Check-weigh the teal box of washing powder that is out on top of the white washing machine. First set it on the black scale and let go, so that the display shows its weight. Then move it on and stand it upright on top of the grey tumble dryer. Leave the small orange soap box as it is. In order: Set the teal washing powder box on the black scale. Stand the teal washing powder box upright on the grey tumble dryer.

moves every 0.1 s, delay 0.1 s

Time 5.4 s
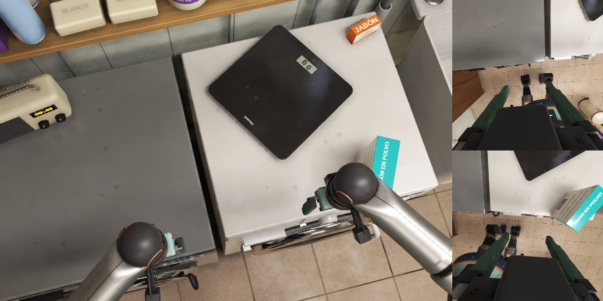C574 R551756290500600501597500522080e602712242 L465750266500600500597500523080e422702211

hold
R504502500502501500500 L492500498
R509505501505503500500 L479500495
R516508502509505500500 L465500492
R521509503512507500500e528517488 L455500490e471507480
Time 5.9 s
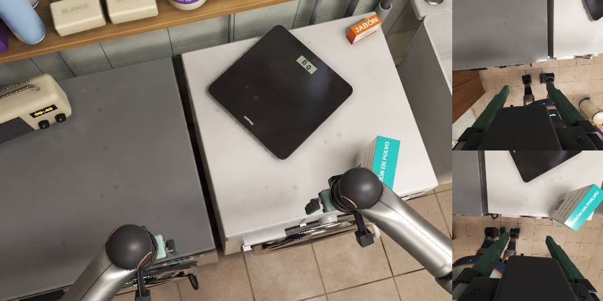C574 R554757291500600506598499520080e604713241 L459750265500600500597500523080e419703210

R523510502514508500500e530523489 L456500490e474507480
R523509501515509499500e529525488 L463500491e479507483
R523508501515509499500e526524487 L476500494
R522508502515509500500e523524487 L490499498
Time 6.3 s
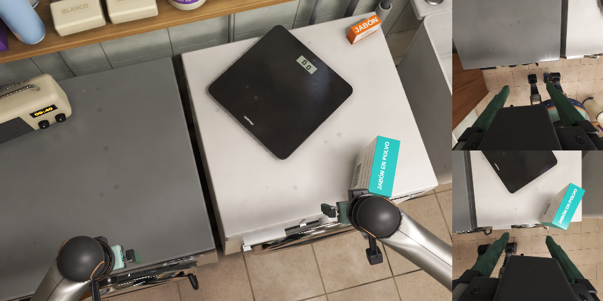C574 R564761291502596527600496506080e616722236 L442750261501600500597499523080e407706202

R521508502515508500500e521526488
R522508502515508499500e519528489
R522508503514509499500
R522509504514509500500 L500501500
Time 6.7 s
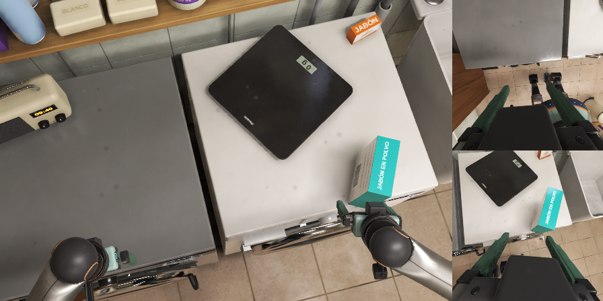C574 R573764292508588548600495493080e626733230 L441750261500600500597500523080e406707201

R523512506514508500500
R524514508515508500500
R522515509513507499500
R518515509509506499500
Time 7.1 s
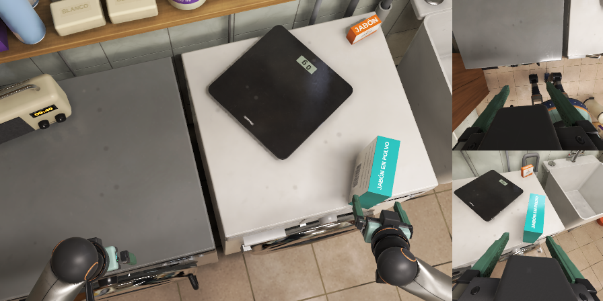C574 R583769295514575564598499480080e632747224 L441750261500600500597500523080e406707201

R512511507505504500500
R505505503502501500500
hold
hold
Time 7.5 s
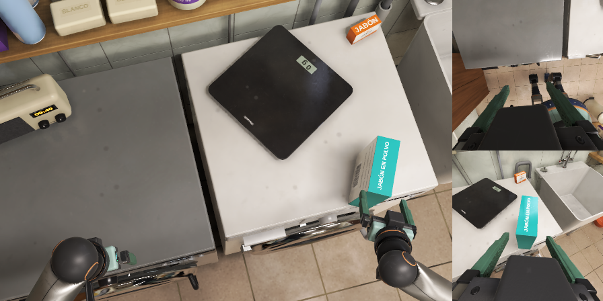C574 R588773297517571568597500475080e634754221 L441750261500600500597500523080e406707201

R500501502
R502507509
R504515516500501500500
R505519520 L500500500
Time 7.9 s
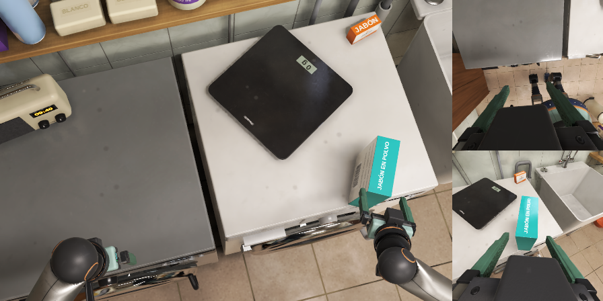C574 R588775300518571568597500475080e634754221 L441750261500600500597500523080e406707201

R505520521
R505521521
R505521520
R505521520
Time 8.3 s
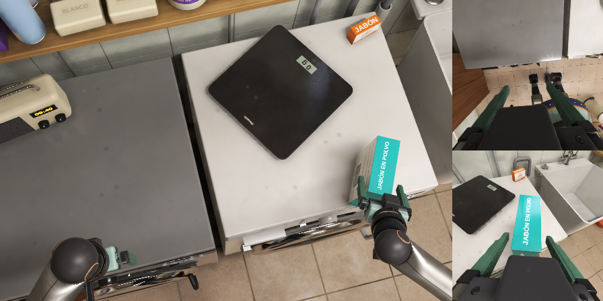C574 R591784309518571568597500474080e634753223 L441750261500600500597500523080e406707201

R506521520
R505517517e499502506
R503513513e498503506
R502508507
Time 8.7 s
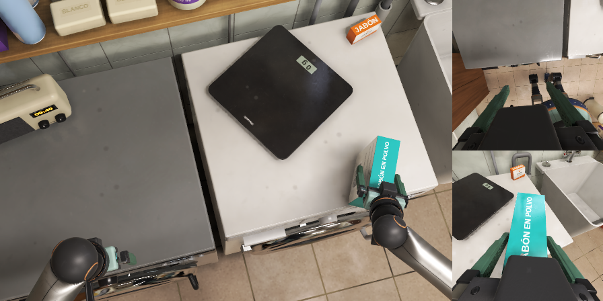C574 R593792317518571568597500475080e632753226 L441750261500600500597500523080e406707201

hold
hold
R500500500500500500460
R500500500500500500460
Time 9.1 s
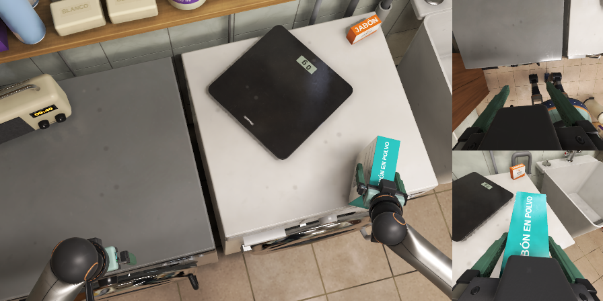C574 R593794318518571568597500475079e632753226 L441750261500600500597500523080e406707201

R500500500500500500460
R500500500500500500460
R500500499500500500460
R500500500500500500490
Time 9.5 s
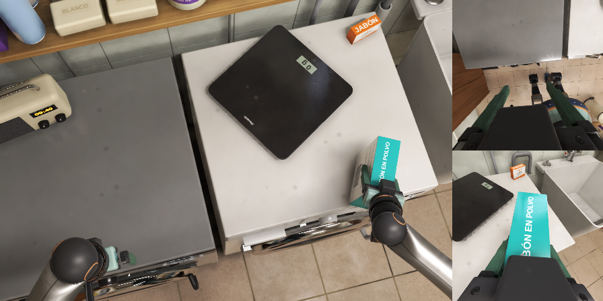C574 R593794318518571568597500475054e632753226 L441750261500600500597500523080e406707201

R500500500500500500490
R500500500500500500490
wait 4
R499492501
R497484503
R491473509501498500500
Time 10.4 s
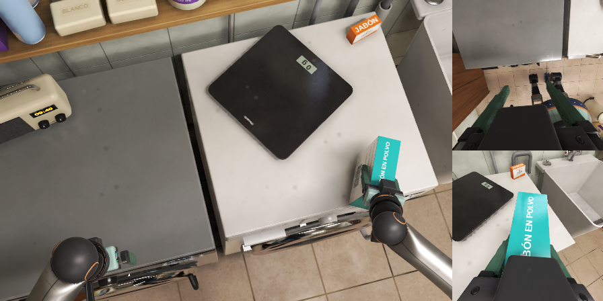C574 R593793318518572567597500475054e632753227 L441750261500600500597500523080e406707201

R483468516502496500500
R474467524502495500500
R468473529502494500500
R466480532501493499500
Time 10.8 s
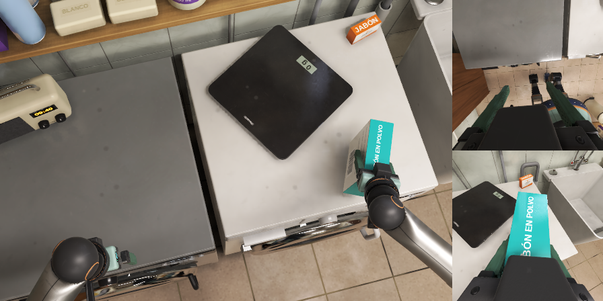C574 R584781327514571569598500480054e628746234 L441750261500600500597500523080e406707201

R465485533501492500500
R463489535501492500500e471482528
R464493534501492500500e469486527
R463495534502492500500e468491526
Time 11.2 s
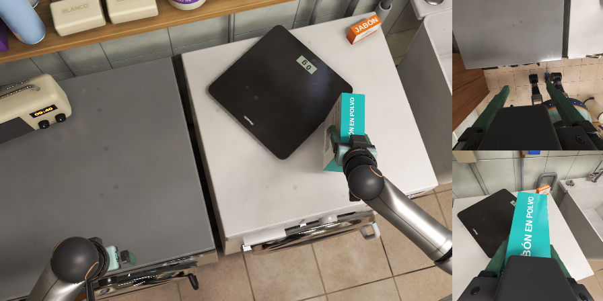C574 R569776341506572570600500492054e616738246 L441750261500600500597500523080e406707201

R463498535502492500500e466495526
R463500535501492500500
R464502534501493500500
R464506534502493500500
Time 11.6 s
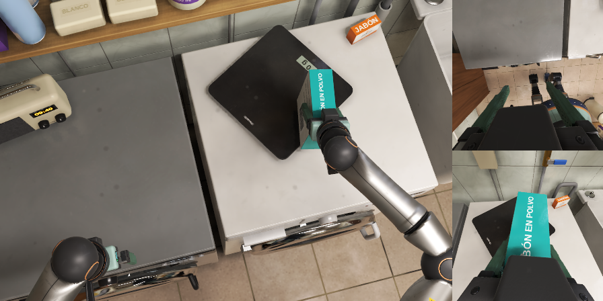C574 R553777357497572570600500504054e602736258 L441750261500600500597500523080e406707201

R466509532502493500500
R471511527501493500500
R478511521501495500500
R486511514501497500500
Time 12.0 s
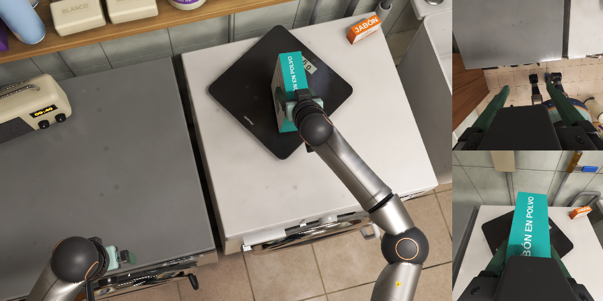C574 R539783370490571569599500514054e585740267 L441750261500600500597500523080e406707201

R492510508
R498507504501499500500
R500504501
R501500500501500500500
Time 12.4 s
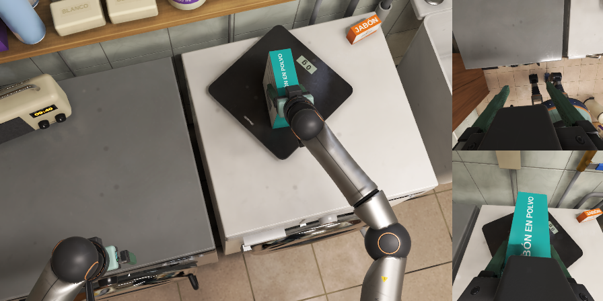C574 R536788373488571570599500516054e578745270 L441750261500600500597500523080e406707201

hold
hold
hold
R500498499
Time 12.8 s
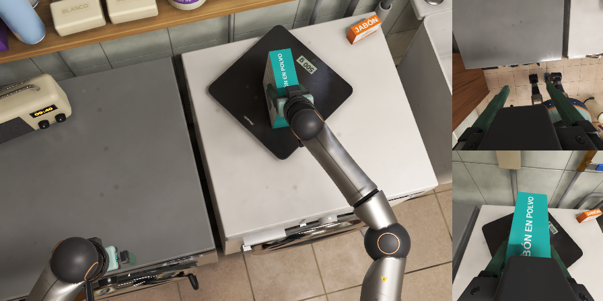C574 R536788373489571570599500516054e578745270 L441750261500600500597500523080e406707201

hold
R500498499500500500500
hold
R500500500500500500526
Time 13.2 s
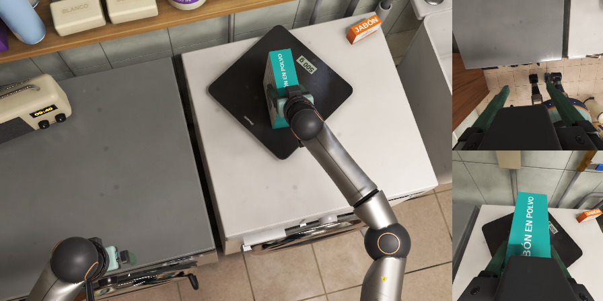C574 R536788373489571569599500516054e578745270 L441750261500600500597500523080e406707201

hold
R500500500
hold
hold
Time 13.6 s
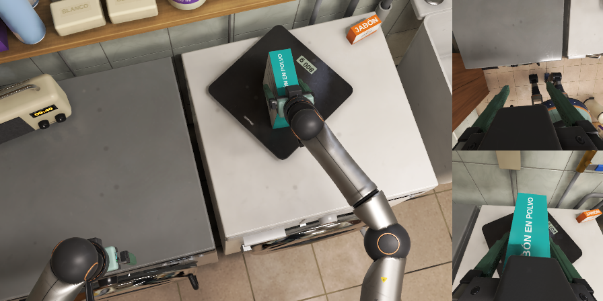C574 R536787373489571570599500516079e578745270 L441750261500600500597500523080e406707201

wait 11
R500500500500500500460
R500500500500500500460
R500500500500500500460
hold
hold
hold
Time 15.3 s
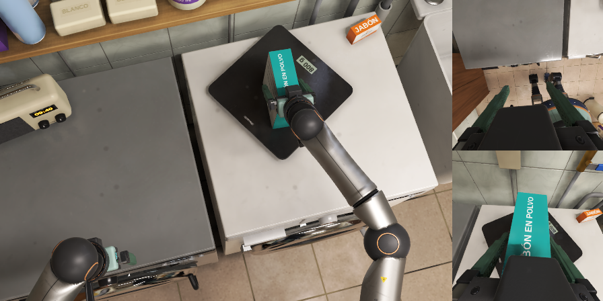C574 R536788373489571569599500516077e578745270 L441750261500600500597500523080e406707201

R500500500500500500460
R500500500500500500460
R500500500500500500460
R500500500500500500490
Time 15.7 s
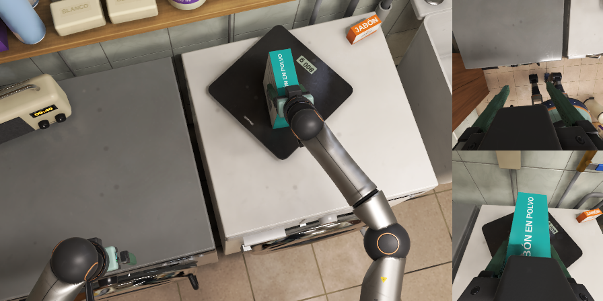C574 R536788373489571569599500516054e578745270 L441750261500600500597500523080e406707201

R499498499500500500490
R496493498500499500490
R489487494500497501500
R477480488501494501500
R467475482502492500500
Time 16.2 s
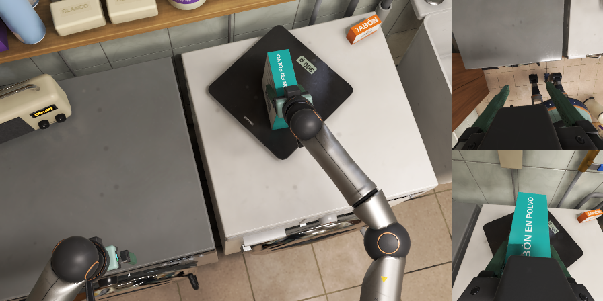C574 R534787372488572569598500518054e578744270 L441750261500600499597500523080e406707201

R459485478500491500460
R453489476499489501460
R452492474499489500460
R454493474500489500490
